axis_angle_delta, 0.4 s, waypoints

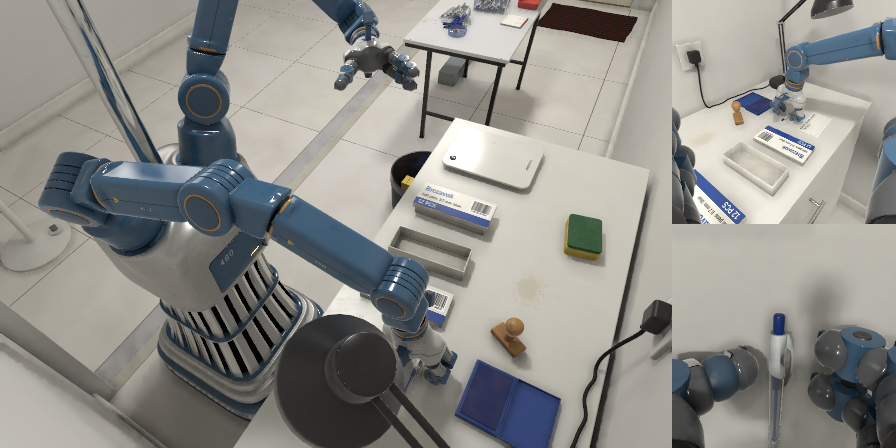R 696 -84 819, 21 0 -98, 98 0 21, 29, tips 0 -26 108, 15 26 109, -15 26 109. L 417 286 1105, 62 -78 -7, -78 -63 7, 115, tips 0 72 116, 15 -71 117, -15 -71 117. Camera 782 -405 1584, -38 53 -76, 85 51 -7

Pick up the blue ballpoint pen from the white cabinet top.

right position: 0.0 0.1 -0.9; gripper: 1.7; thumb: 0.0 0.8 -0.4; index: 0.0 -0.6 -0.2; middle: 0.0 -0.6 -0.2
